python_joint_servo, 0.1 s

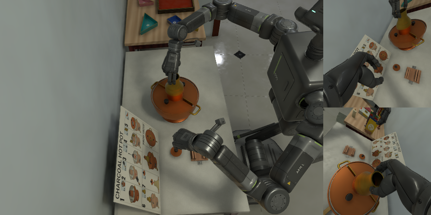R joints 92 47 -86 90 107 -61 -31, 517 -153 1011, 2 -1 -100, 34 94 0, 46, tips 16 15 124, 24 76 125, 6 77 125, -10 43 56, -22 42 50. L joints 52 43 -23 103 73 -91 -3, 490 222 1030, -5 -8 -100, -75 67 -2, 33, tips 15 -23 125, 23 -70 125, 6 -70 125, -10 -41 66, -21 -39 60. Torso joints 305. Base. Camera 547 658 1932, 3 -57 -82, -100 3 -6
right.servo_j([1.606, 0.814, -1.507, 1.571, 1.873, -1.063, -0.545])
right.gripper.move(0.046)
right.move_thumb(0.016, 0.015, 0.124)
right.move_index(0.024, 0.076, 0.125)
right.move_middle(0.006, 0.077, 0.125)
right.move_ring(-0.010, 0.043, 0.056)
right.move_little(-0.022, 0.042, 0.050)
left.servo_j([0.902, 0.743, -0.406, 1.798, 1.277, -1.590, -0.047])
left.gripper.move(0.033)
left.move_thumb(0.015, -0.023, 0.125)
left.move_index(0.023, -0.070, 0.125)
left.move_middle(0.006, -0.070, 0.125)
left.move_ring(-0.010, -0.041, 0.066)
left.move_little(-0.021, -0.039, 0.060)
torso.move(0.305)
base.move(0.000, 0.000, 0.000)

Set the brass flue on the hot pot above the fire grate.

right.servo_j([1.606, 0.813, -1.506, 1.568, 1.874, -1.065, -0.547])
right.gripper.move(0.051)
right.move_thumb(0.016, 0.013, 0.124)
right.move_index(0.024, 0.079, 0.125)
right.move_middle(0.006, 0.080, 0.125)
left.move_thumb(0.015, -0.022, 0.125)
left.move_little(-0.021, -0.039, 0.059)
